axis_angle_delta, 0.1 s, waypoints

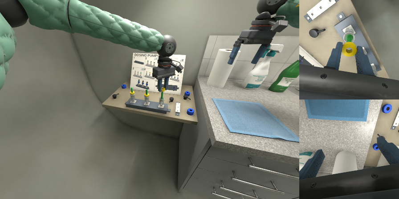R 598 -486 302, 0 0 -100, 0 100 0, 110. L 630 -121 156, 0 0 -100, -44 90 0, 28. Camera 148 -12 429, 81 -6 -58, -8 -100 0

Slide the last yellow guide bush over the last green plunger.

right position: 0.0 0.0 0.0; rotation: -0.96 0.26 -0.07 0.2
left position: 0.0 0.0 -0.7; rotation: 0.09 -0.76 -0.64 0.6; gripper: 2.6
